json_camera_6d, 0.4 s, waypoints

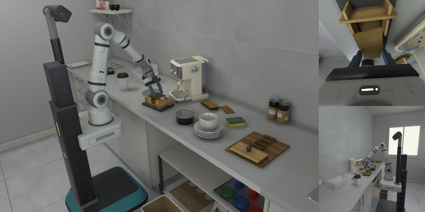R -10 -87 1795, 40 92 2, 73 -33 60, 60. Base. Camera 758, -6 -91 -41
{"arm": {"position": [-0.010, -0.087, 1.795], "rotation": [-0.558, 0.226, 0.799, 0.727, -0.332, 0.601], "gripper": 0.060}, "base": [0.000, 0.000, 0.000]}

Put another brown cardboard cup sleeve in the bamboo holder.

{"arm": {"position": [-0.007, -0.071, 1.803], "rotation": [-0.557, 0.220, 0.801, 0.733, -0.323, 0.599], "gripper": 0.057}, "base": [0.000, 0.000, 0.000]}
